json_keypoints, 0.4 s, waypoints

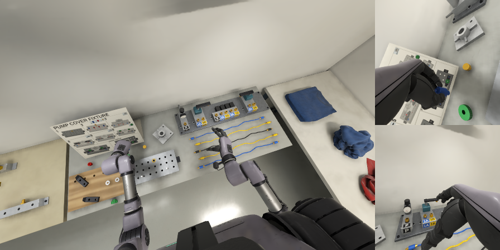R 342 -198 1091, 57 32 -75, 75 -57 33, 96, tips 15 -12 123, 26 105 124, 5 106 125, -16 106 122, -40 102 103. L 474 307 961, 19 32 -93, -87 50 0, 14, tips 15 -30 124, 22 -60 125, 5 -60 125, -12 -43 56, -28 -40 51. Base. Camera 214 -17 1765, 35 -11 -93, -30 -95 0
{"right": {"points": [273.2, -236.3, 1181.2, 298.5, -164.6, 1071.7, 385.7, -231.0, 1109.8], "thumb": [15.0, -12.1, 123.1], "index": [25.9, 105.4, 124.4], "middle": [5.0, 106.3, 125.3], "ring": [-16.1, 106.2, 121.7], "little": [-39.7, 102.0, 103.2]}, "left": {"points": [450.9, 268.1, 1072.2, 458.6, 315.2, 960.8, 488.4, 298.1, 960.9], "thumb": [15.2, -30.3, 123.9], "index": [21.6, -59.6, 125.4], "middle": [5.0, -59.9, 125.2], "ring": [-11.8, -42.9, 55.5], "little": [-27.7, -40.0, 50.9]}, "base": [0.0, 0.0, 0.000]}

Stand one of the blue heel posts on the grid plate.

{"right": {"points": [272.8, -235.0, 1180.9, 298.1, -163.3, 1071.4, 385.2, -229.8, 1109.4]}, "left": {"points": [450.4, 269.5, 1072.6, 464.3, 313.2, 961.2, 481.7, 303.2, 961.3], "thumb": [17.1, -47.9, 118.1], "index": [20.6, -49.6, 121.9], "middle": [5.0, -50.8, 121.1], "ring": [-11.6, -42.3, 56.1], "little": [-27.5, -40.0, 50.8]}, "base": [4.4, -20.2, 0.001]}
